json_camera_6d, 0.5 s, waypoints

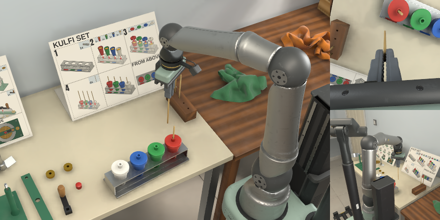R 13 -54 1502, -4 69 72, -51 61 -61, 4. Base. Camera 1299, 4 -69 -72
{"arm": {"position": [0.013, -0.054, 1.502], "rotation": [0.861, 0.389, -0.329, -0.508, 0.610, -0.608], "gripper": 0.004}, "base": [0.000, 0.000, 0.000]}

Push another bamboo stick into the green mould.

{"arm": {"position": [-0.022, 0.008, 1.428], "rotation": [0.861, 0.393, -0.324, -0.508, 0.608, -0.611], "gripper": 0.000}, "base": [0.000, 0.000, 0.000]}
